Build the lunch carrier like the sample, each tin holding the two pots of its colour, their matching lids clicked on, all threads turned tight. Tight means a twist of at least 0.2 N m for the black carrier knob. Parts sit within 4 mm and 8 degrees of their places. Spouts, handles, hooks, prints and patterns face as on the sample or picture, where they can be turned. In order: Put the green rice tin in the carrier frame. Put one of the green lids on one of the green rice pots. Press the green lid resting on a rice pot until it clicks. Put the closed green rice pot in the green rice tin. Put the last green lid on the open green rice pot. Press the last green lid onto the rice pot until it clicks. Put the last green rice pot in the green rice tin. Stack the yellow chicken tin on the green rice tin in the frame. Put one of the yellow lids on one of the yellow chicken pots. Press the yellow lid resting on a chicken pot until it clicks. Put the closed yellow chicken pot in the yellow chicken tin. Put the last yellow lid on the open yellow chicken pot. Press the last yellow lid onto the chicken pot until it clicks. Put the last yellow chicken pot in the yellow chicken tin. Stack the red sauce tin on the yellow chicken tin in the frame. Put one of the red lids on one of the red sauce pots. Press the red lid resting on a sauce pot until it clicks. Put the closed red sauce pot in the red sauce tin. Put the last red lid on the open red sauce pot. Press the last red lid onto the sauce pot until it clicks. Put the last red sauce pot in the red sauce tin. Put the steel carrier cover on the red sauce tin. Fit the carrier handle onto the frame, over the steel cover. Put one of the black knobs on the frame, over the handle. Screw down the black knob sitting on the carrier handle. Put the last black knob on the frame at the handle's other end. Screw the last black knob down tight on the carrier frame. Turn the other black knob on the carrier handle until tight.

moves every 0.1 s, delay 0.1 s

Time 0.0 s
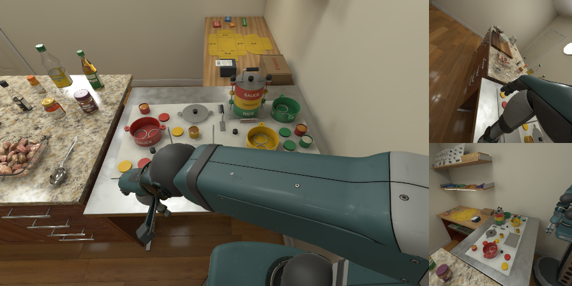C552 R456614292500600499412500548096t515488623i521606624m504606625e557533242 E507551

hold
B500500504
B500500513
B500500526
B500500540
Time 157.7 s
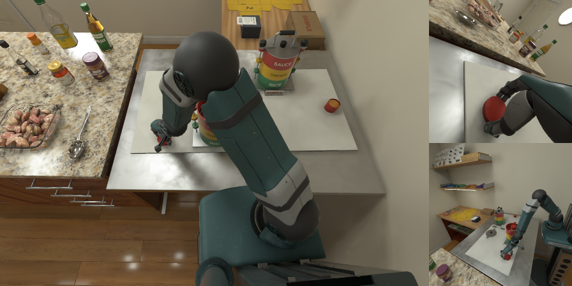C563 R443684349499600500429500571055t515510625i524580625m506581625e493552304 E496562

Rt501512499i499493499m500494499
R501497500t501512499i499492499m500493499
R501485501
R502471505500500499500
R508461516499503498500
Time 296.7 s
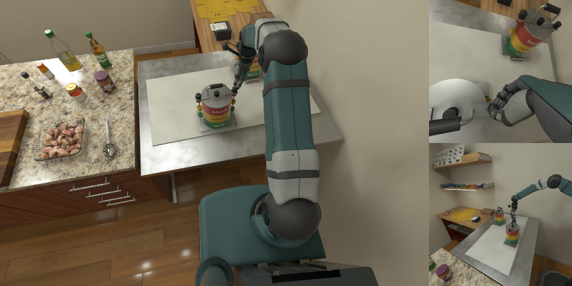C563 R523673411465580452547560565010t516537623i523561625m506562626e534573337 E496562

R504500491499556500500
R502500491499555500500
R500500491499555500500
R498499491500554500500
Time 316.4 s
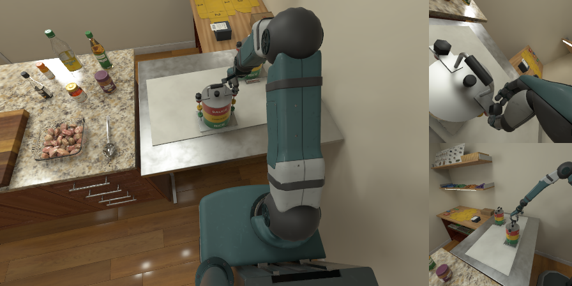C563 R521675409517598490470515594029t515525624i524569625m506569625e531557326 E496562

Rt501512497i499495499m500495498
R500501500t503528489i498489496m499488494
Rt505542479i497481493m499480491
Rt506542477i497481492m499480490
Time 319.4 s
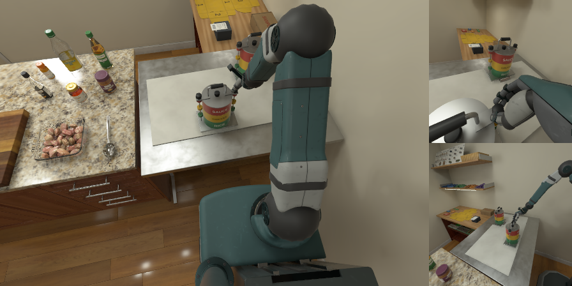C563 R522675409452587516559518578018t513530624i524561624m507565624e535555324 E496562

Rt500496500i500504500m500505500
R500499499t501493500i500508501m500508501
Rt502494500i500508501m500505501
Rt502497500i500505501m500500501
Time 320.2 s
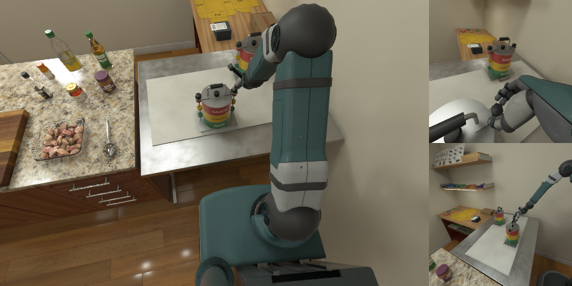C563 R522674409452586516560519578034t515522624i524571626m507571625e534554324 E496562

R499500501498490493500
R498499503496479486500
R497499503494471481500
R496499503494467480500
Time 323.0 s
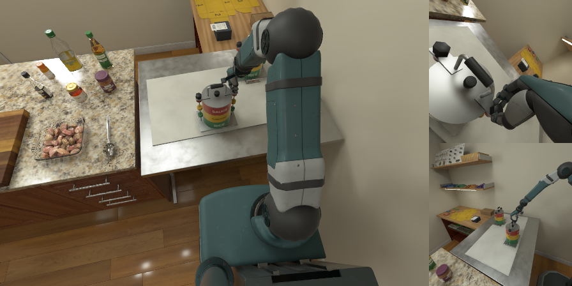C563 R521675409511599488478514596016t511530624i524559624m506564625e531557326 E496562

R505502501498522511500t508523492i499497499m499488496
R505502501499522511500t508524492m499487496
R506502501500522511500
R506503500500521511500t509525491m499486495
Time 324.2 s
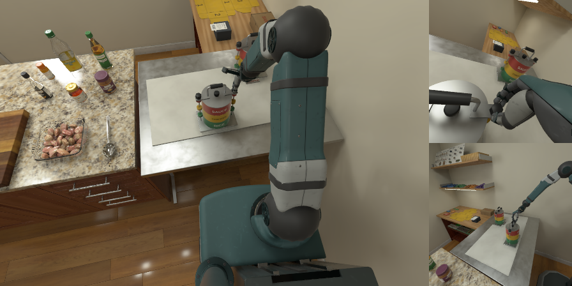C563 R522675410475597494529514595018t512530624i524562624m507565625e533556326 E496562

R500501501t500499500i500501500m500501500
Rt500497500i500503500m500504500
Rt500496500i500505500m500506500
Rt503493500i500509501m500508500
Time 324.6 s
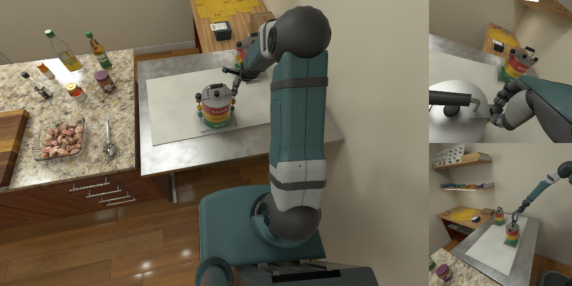C563 R522675410475597493529514595023t511527624i524564624m507567625e533556325 E496562

Rt504493500i500506501m500503500
Rt503497500
Rt502500500i500501500
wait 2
R500487499
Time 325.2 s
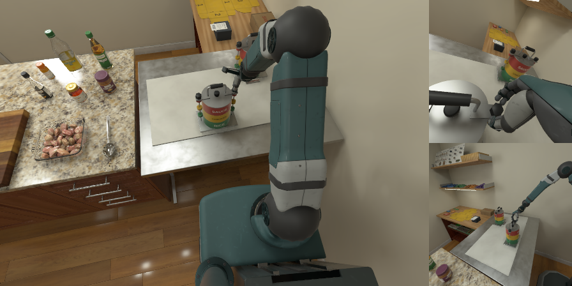C563 R522675410475597493529514595034t515522624i524571625m507571625e533556326 E496562

R498473499500498499500
R488463498500493497500
R475462495500486495500
R461469494500480493500
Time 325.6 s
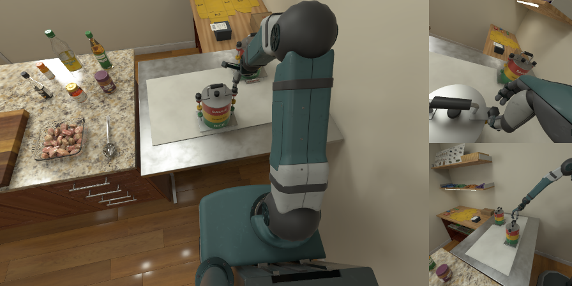C563 R520666409477597492525514596034t515522624i524571625m507571625e533551321 E496562

R452479492500477492500
R447490491500475491500
R445498490501474491500
R446508488501473491500
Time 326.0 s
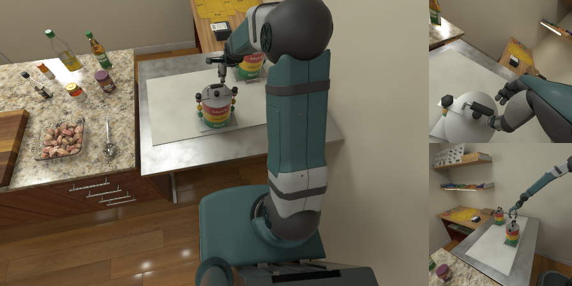C563 R503657406491599487496513599034t515522624i524571625m507571625e526547316 E496562

R449517486501473491500
R457528487501476492500
R466536489501481494500
R480535493501488496500
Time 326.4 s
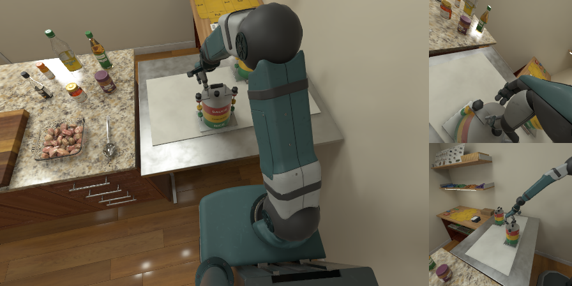C563 R484663402509599489461514591034t515522624i524571625m507571625e517551318 E496562

R490528496501494498500
R496516498
R499506499
hold
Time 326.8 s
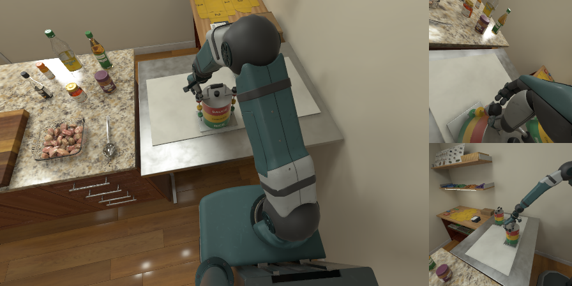C563 R479675400514599491452515586034t515522624i524571625m507571625e512557322 E496562

R500500500500500500500
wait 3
Rt500506500i500495500m500494500
R500501500t501504500i500498500m500498500
Rt502519495i499492498m499492497
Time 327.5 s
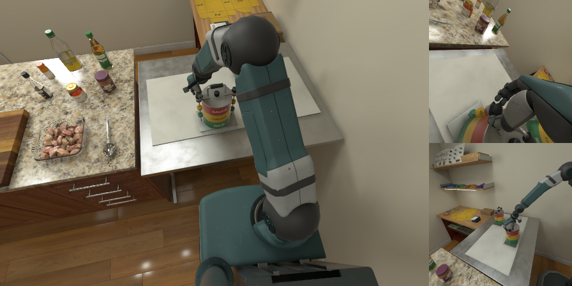C563 R478675400514599491452515586029t515525624i524569625m507569625e512558322 E496562

R500501500t500504500i500496500m500495500
Rt499497501m500497501
Ri500499501m500503501
Ri500496500
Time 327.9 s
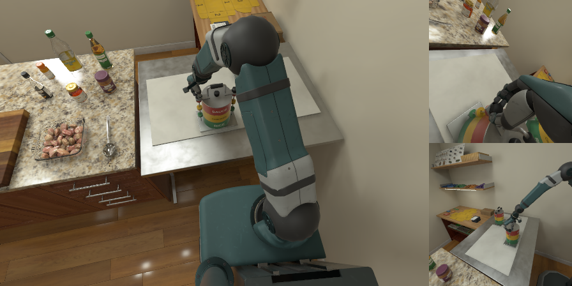C563 R478675400514599491452515586022t515527624i524564625m506565625e512558323 E496562

Rt501512497i499496499m500494498
R501500499500501501500t503530490i498488496m499484495
R501500500499506503500t505539481i497482492m499479491
R502500501497512505500t503531486i498486494m499485493
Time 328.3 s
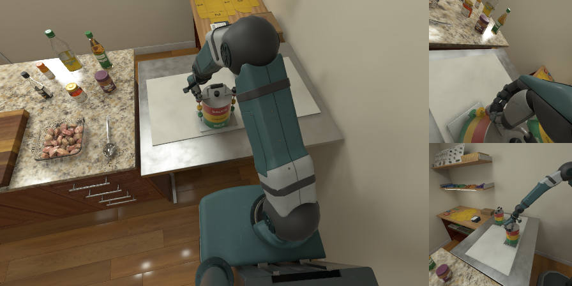C563 R478675400513599491453515587016t515531624i523561625m506564625e512558323 E496562

R502500502496516507500t504532485i498486494m499483492
R503500502496518509500t504535483i498485494m499481491
R503500501497519510500t505537481i497484494m500481491
R504500502497520510500t504535483i497486495
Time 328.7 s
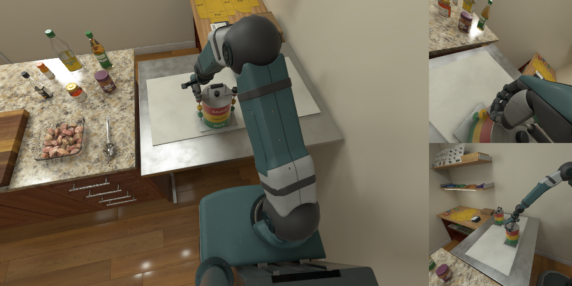C563 R479675400500599485472514595015t515531624i524559624m505564624e513558323 E496562

R504500501498520510500t504533484i498488495m500482492
R504500501498519510500t504531486i498489495m499484493
R505501500499519511500t504528488i498491496m499486494
R505501500500519511500t504526490i498492497m500487495
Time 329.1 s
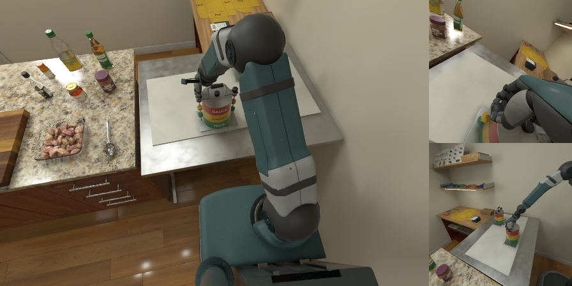C563 R479675400481597485496514599015t514531624i524559624m506564624e515557323 E496562

R505500500500517511500t503525490i498492497
R504500500500514509500
R503500500499509506500
hold
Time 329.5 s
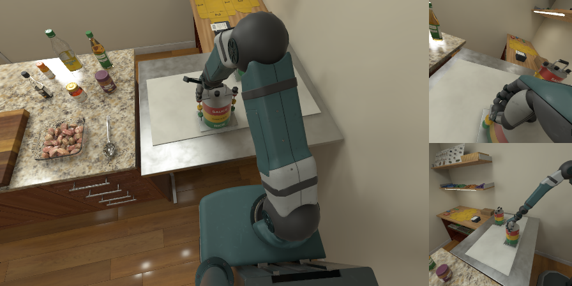C563 R479675400466594492515514598016t515531624i524560624m506564624e516556322 E496562

Rt503527489i498490496m499486495
R502500500500500500500
Rt502528488
hold
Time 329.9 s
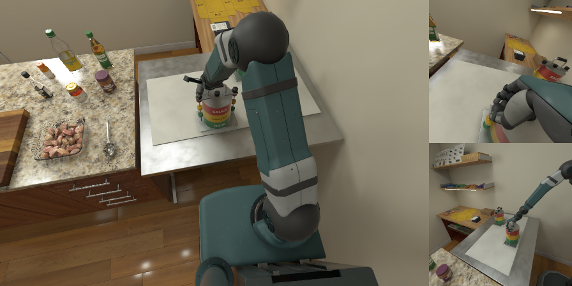C563 R480675400465593492516514598016t516530624i523560624m505563624e516556322 E496562

hold
hold
hold
R501499500t500522492i499492497m500490497
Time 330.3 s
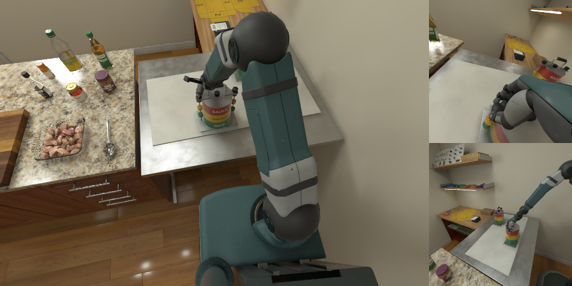C563 R480675400465593493516514598016t516530624i523560624m505563624e516556322 E496562

Rt500508498i500497499m500496499
R501498500t500499500i500501500m500501500
Rt500497500i499503500m500503500
R500499499t500496499i500505500m500506500
Rt499494500i500509500m500509501
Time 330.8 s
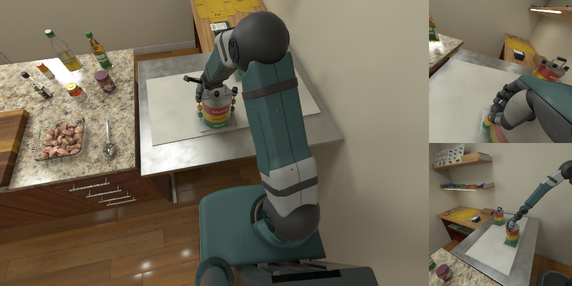C563 R480675400464593492517514598021t517527624i524562625m505564624e516556322 E496562

Rt498494500i500510500m501504501
Rt499497500i500506500m501502501
Rt499500500i500501501
hold
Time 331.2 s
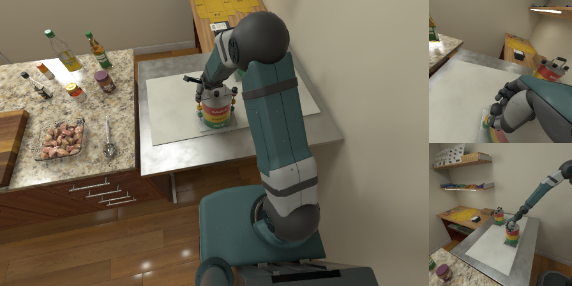C563 R479675400464593492516515598035t516521624i524572625m506571625e516556322 E496562

R500499500500498499500
R498499500500490493500
R497498501499480487500
R496499501500472483500
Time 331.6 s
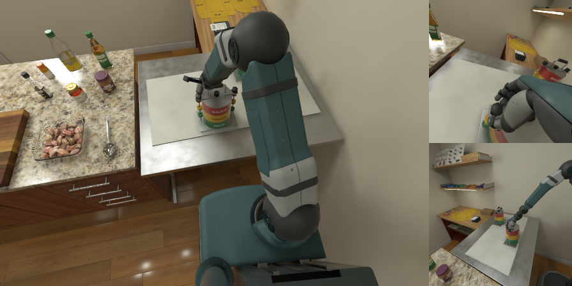C563 R479675400468594490512514598034t515522624i524571626m506571625e515556322 E496562

R495499501502468482500
R496499499503467482500
R496499498505467483500
R496500497507466484500
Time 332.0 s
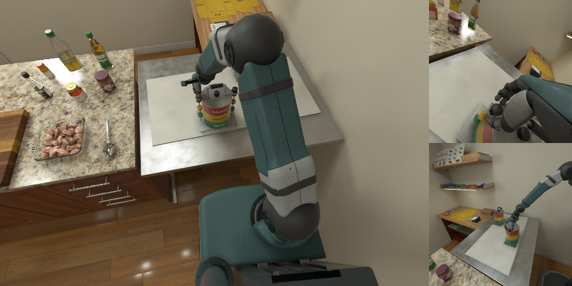C563 R479675400499599485473514595034t515522624i524571626m506571625e514557322 E496562

R497500497509467485500
R498500497510470487500
R499500497510475489500t500505500i500494499m500495500
R499501497506485494500t500511500m500489500
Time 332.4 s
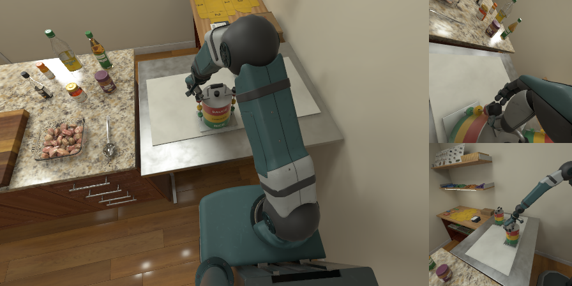C563 R479675400524597502436514576034t515522624i524571626m506571625e512557321 E496562

R499502499i500495500
Rt500504500i500497500m500495500
R500501500500500500500t500498500i500496501m500501500
Rt500501499i500501500m500499499
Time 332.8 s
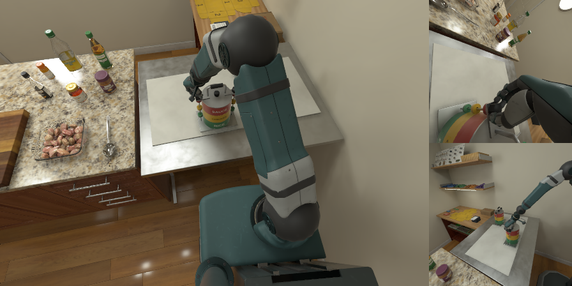C563 R478675400528595510428514567021t515528625i524565625m506563626e511557321 E496562

Rt502519494i499493497m500491496
Rt504533487i498486495m499483493
R500500500499501500500
R500500501497506503500t503530488m499484493
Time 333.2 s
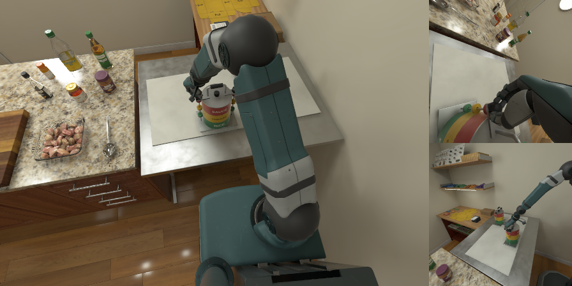C563 R478675399528595510427514567016t516531624i524561624m506563625e511557321 E496562

R501500502495513505500t503532486i498488495m499482492
R502500503493517507500t504534484
R502500503493519508500
R503500503493521509500t505532486i498492497m499483492
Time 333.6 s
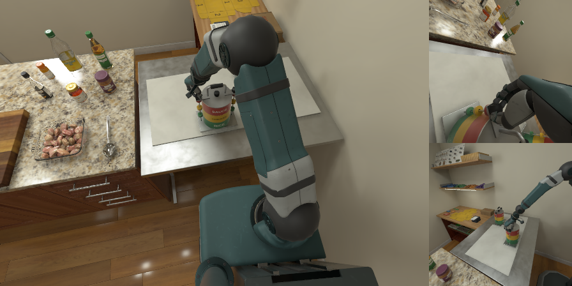C563 R478675399522598499439514578015t514530624i524559624m506563625e512557322 E496562

R503500503494521509500t505529488i498494498m500485493
R503501503495521509500t505527489i498495498m500486494
R504501503495521509500t506525490i498496498m500486495
R504501502496521510500t507525491i499496499
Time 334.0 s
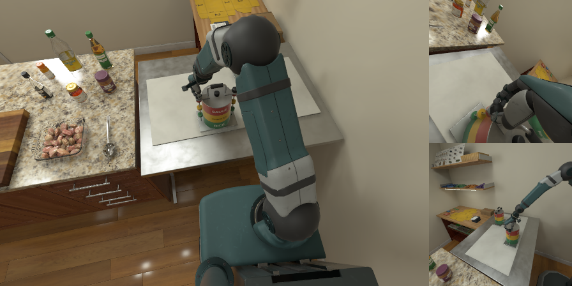C563 R478675400506599487462514592016t512530624i523559624m507564624e513558323 E496562

R505501502497521510500
R505502501497521511500
R505502501498521511500t508525491
R505502500498521512500
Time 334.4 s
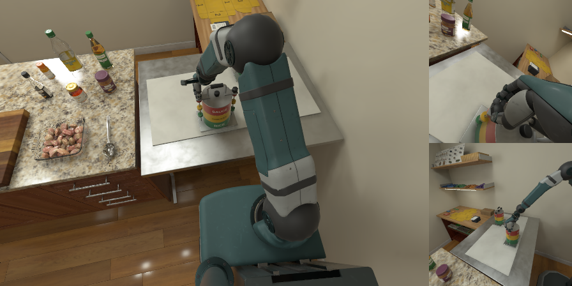C563 R479675400487598485488514598016t512530624i524559624m507564624e514557323 E496562

R506502500499520512500
R505502500499518511500t509524492m498487496
R505502499500515510500t509524491m498485495
R504502499500510506500
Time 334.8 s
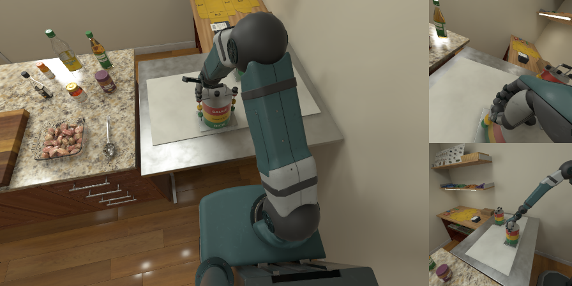C563 R479675400469594490511514598017t512530624i524559624m507565625e515556322 E496562

hold
Rt509526491
Rt509526490i498494497m499484494
Rt507520493i498496498m499488496
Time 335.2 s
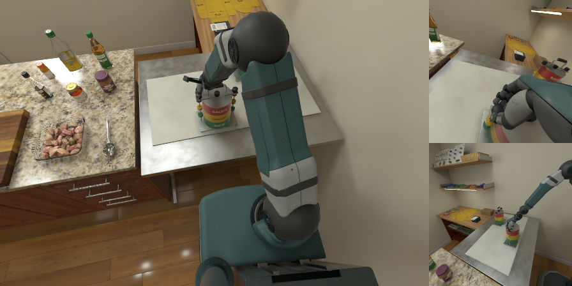C563 R479675400465593493516514598017t513530624i524560624m507565625e516556322 E496562

R503501500499501500500t502507498i499498499m499496499
Rt500499500i500501500m500501500
Rt500497500i500503500m500503500
R502500499t500496500i500505500m500505500
Rt501493500i500509500m500508500
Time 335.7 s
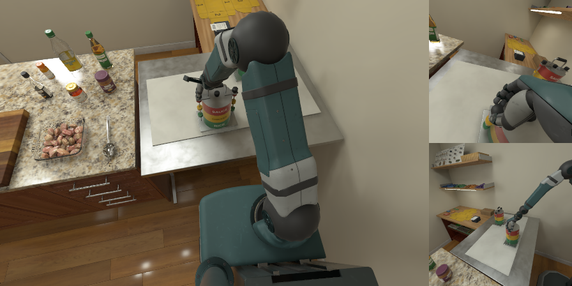C563 R479675400464593492516514598022t513527624i524562625m507566625e516556322 E496562

Rt502495500i500509501
Rt502498500i500505500m500501500
Ri500501500
R500500500
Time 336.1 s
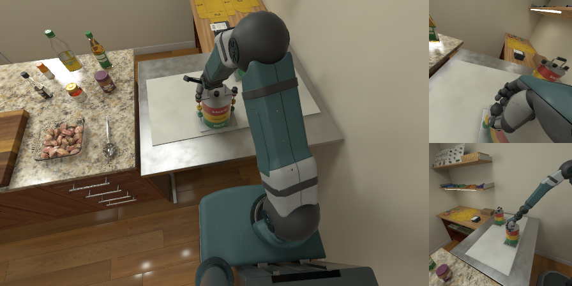C563 R479675400464593492517515598035t515522624i524572625m507573625e516556322 E496562

hold
R499500500500498499500
R498499500500490493500
R498499501499480487500
R497499501500475484500
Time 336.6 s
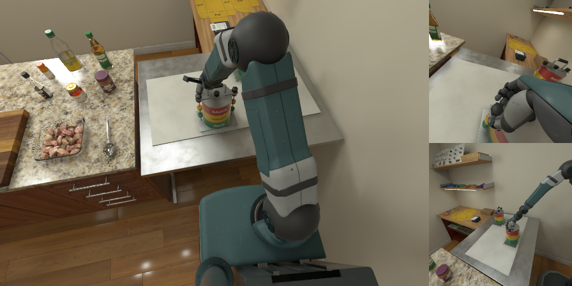C563 R479675400468594490512514598034t515522624i524571625m507571625e515556322 E496562

R497499501501476486500t500505500i500496500m500495500
R498500500501485491500t500511500i500490500m500489500
R499501500500494497500t501504499i499499500m500499500
Rt502518495i499492498m499493497
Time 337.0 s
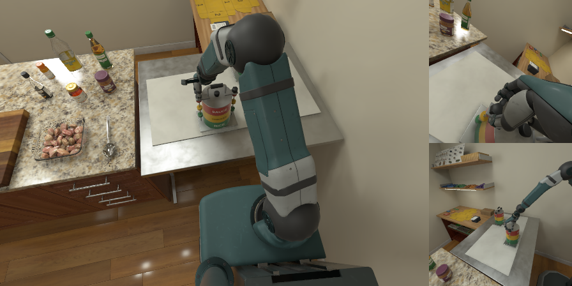C563 R479675400490598484484514598025t515527624i524567625m507566625e514557322 E496562

R501501500t504533486i498486495m499486493
Rt506542477i497479492m499480490
Rt505540478i497483493
Rt505541478i497482493m498479490
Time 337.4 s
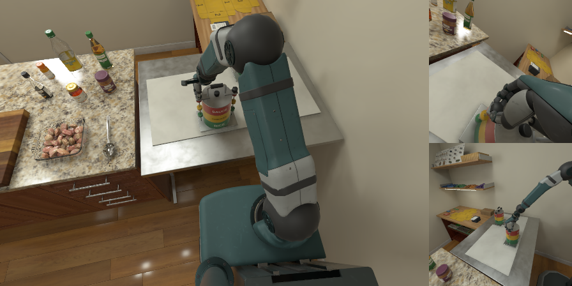C563 R479675400491598484483514598016t516532623i524562624m507565624e514557323 E496562

R500499501500502501500
R502500502499507504500t504540478
R504500502499514507500t505539479i498485494m502480491
R505501502499518510500t506537481i498487495m503481492
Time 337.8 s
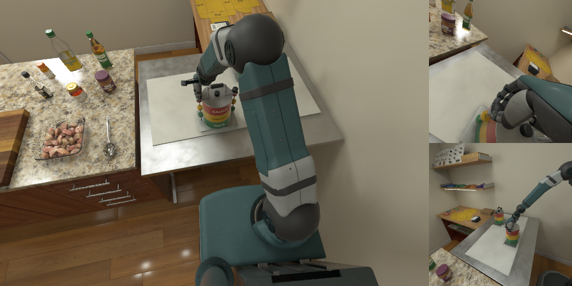C563 R479675400489598484486514598014t514532623i523560623m502564624e514557323 E496562

R506501501499520512500t506535482i498488495m502481492
R505501501500519512500t506534484i498489496m500482493
R505501501500516510500t507531486i498490496m499483493
R505501501499510507500t508530487i498491496
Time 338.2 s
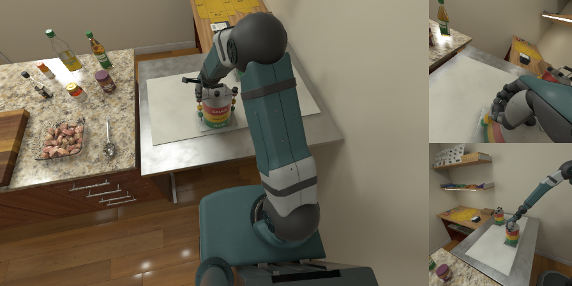C563 R479675400471595489508514599015t511532623i524560624m507566624e516556322 E496562

R504501501499505503500t509528489i498492497m499483494
Rt509527489m499484494
Rt509527489i498493497
Rt507521493i498494498m498488496
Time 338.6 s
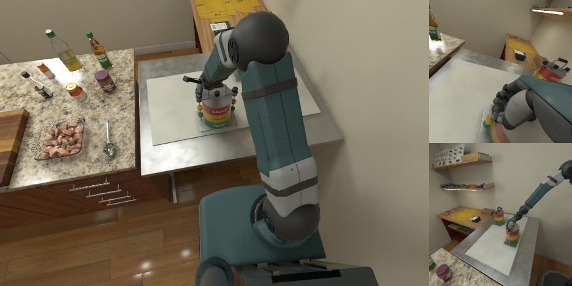C563 R479675400465593492515514598016t511532623i524560624m507566624e516556322 E496562

R503500501t502507498i499498499m499496499
Rt500499500i500501500m500501500
R503500501t500497500i500503500m501503500
Rt500496500i500505500m501505500
Rt502492500i500509500m500508500
Rt504492501i499509501m499504501
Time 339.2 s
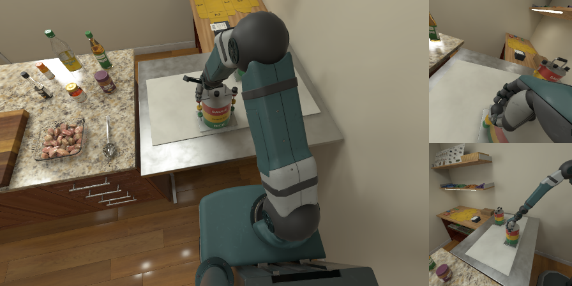C563 R479675400465593492516515598025t511527623i525565624m508570624e515556322 E496562

Rt503495501i499505501m499499501
Rt502499501
Rt501501500m500498500
hold
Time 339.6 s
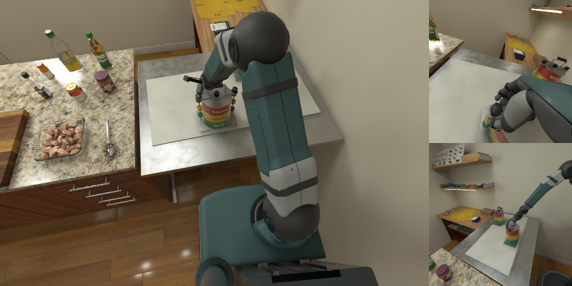C563 R479675400465593492516515598035t515521625i524572625m507571625e516556322 E496562

R499499500500499499500
R498499500500489493500
R496498501500478486500
R496499500500470482500
R495499500502466481500
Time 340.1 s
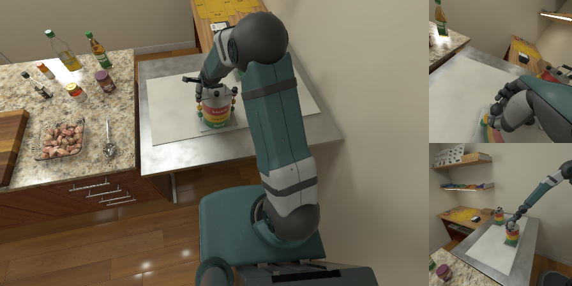C563 R479675400476596487503514599034t515522624i524571625m507571625e515556322 E496562

R496499499504465481500
R496499498506464482500
R496500497509464483500
R497500497511465484500
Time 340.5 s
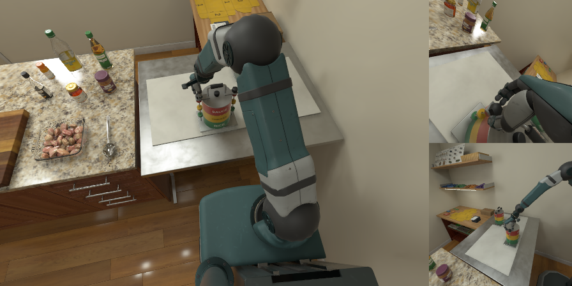C563 R479675400509599488459515590034t515522624i524571625m507571625e513557322 E496562

R498500496512469486500
R499500496511474489500t500505500i500494500m500494500
R499501497507484493500t500504500i500497500m500498500
R499502498t502519496i499491498m499491497
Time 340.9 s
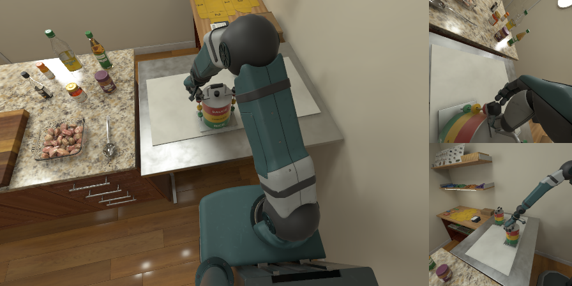C563 R479675399529595512426514566032t515523624i524570626m507570625e511556321 E496562

R499502500t500504500i500495500m500495500
R500501500500500500500t500497501m500499501
Rt501514496i499495498m500495498
Rt504533487i498487495m499487494
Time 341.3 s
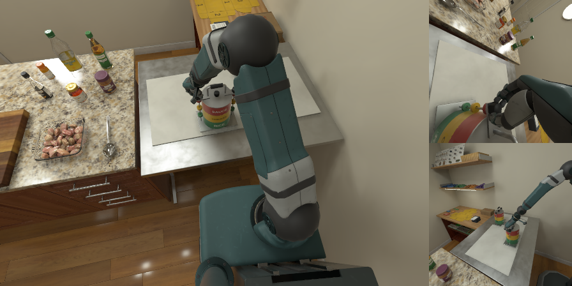C563 R478675399530594516423514562022t515527624i524564626m506565625e511556320 E496562

Rt505539481i498484493m499483491
R500500501500501501500t504532485i498486495m499486493
R500500502497507503500t505535482i498485494m499483492
R501500504494513505500t506539479i497484494m499481491
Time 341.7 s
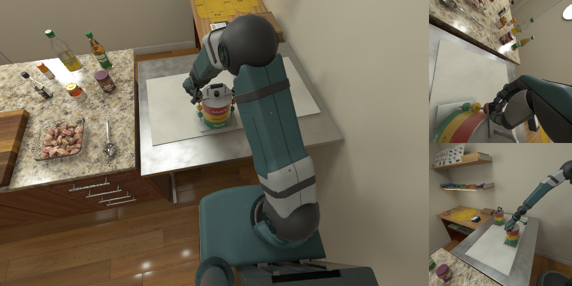C563 R478675399530594516423514562017t514531623i524562624m506565624e511556321 E496562

R501500505492518507500t508541478m500480491
R502500505491520508500t509541478i497486495
R503500505492522509500t510539480i497488496m499481492
R504500504493522509500t511537482i498491496m497483492
